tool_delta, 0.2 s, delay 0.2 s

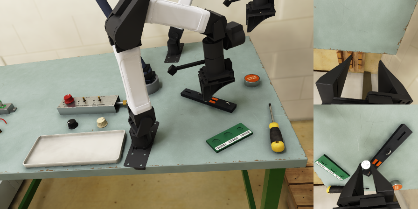R 71 531 703, 6 100 0, -7 0 100, 24. L 315 484 1091, 2 100 -2, 20 1 98, 75. Camera 598, -10 61 79, 99 17 0

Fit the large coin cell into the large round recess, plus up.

R486470500500515524499
